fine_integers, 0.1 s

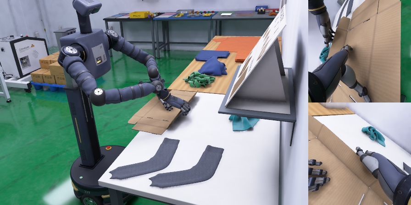R 647 -80 828, -5 20 -98, 97 24 0, 0, tips 64 95 80, 23 81 105, 5 84 111, -14 78 106, -32 69 91. L 502 62 792, 14 18 -97, -61 79 5, 96, tips 15 37 105, 15 -138 96, 3 -152 100, -16 -139 103, -39 -123 85. Base. Camera 1114 -1431 1575, -37 82 -42, 92 38 -8
64695,-7958,82839,-18339,-23373,-1965,0,6392,9527,7963,2301,8061,10530,452,8396,11100,-1356,7804,10559,-3158,6887,9106,50214,6155,79160,-9433,27880,1798,9600,1475,3690,10501,1489,-13765,9605,334,-15153,9963,-1584,-13896,10297,-3875,-12336,8477,0,0,0

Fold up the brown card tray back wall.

65157,-7985,82415,-18342,-23359,-1955,0,6390,9520,7970,2306,8053,10536,450,8382,11095,-1358,7791,10554,-3119,6812,9094,50149,6597,77881,-9567,28109,2837,9600,1652,3663,10580,1423,-13667,9721,571,-14077,11072,-1521,-13830,10356,-3881,-12337,8474,-2,0,-2
